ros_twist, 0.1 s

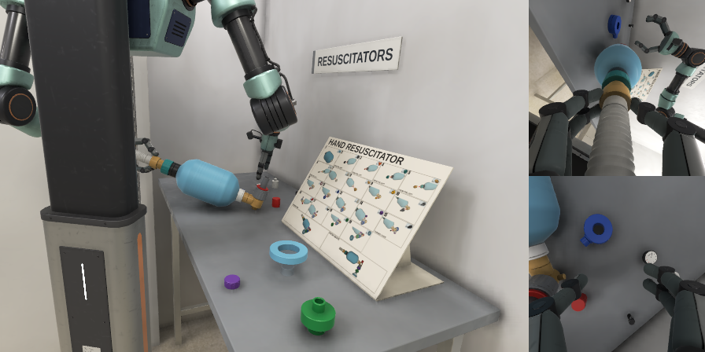R 405 -305 111, 19 22 -96, 98 -3 19, 74, tips 0 -48 146, 12 43 147, -12 43 147. L 251 43 153, -5 -94 -33, 18 -33 93, 31, tips 0 24 144, 12 -25 146, -12 -24 146. Base. Camera -756 -470 396, 96 13 -25, 14 -99 4

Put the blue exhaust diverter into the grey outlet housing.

right_twist: {linear: {x: 0.068, y: 0.083, z: -0.029}, angular: {x: -0.44, y: -0.31, z: 1.39}}
right_gripper: {position: 0.075}
right_thumb: {thumb_x: 0.000, thumb_y: 0.000, thumb_z: 0.000}
right_index: {index_x: 0.000, index_y: 0.017, index_z: 0.000}
right_middle: {middle_x: 0.000, middle_y: 0.016, middle_z: 0.000}
left_twist: {linear: {x: 0.002, y: 0.003, z: 0.000}, angular: {x: 0.00, y: 0.00, z: 0.00}}
left_gripper: {position: 0.017}
left_thumb: {thumb_x: 0.000, thumb_y: 0.000, thumb_z: 0.000}
left_index: {index_x: 0.000, index_y: 0.000, index_z: 0.000}
left_middle: {middle_x: 0.000, middle_y: 0.000, middle_z: 0.000}
cmd_vel: {linear: {x: 0.000, y: 0.000}, angular: {z: 0.00}}
